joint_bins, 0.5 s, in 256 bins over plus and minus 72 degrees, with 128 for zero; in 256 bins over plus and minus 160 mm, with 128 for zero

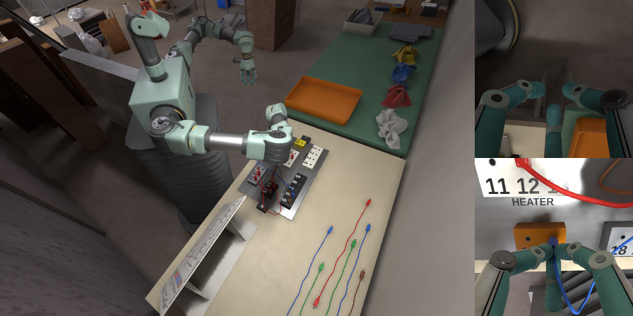R joints 88 20 -110 103 -119 84 39, 449 -65 86, -3 -2 -100, -94 -34 3, 3, tips 0 -10 146, 8 5 146, -9 5 145. L joints 100 78 -109 114 -119 95 92, 389 426 167, -1 -4 -100, 9 100 -4, 23, tips 0 20 147, 17 -10 146, -17 -10 146. Torso joints 439. Base. Camera 292 -728 947, -3 60 -80, 99 -9 -10

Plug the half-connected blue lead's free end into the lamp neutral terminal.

128 128 128 127 128 128 128 0 128 127 129 130 130 129 125 129 130 128 128 128 128 128 128 128 41 128 128 128 128 128 128 128 128 128 128 128 128 128
